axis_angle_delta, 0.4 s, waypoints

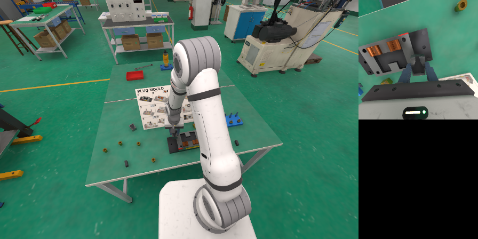R 481 135 904, 1 0 -100, 4 100 0, 36. Base. Camera 1 143 1601, 64 -5 -76, -8 -100 0

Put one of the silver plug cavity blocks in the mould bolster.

position: -1.2 -5.7 -0.4; rotation: -0.04 0.01 1.00 9.4; gripper: 2.6
base: 0.0 0.0 0.0
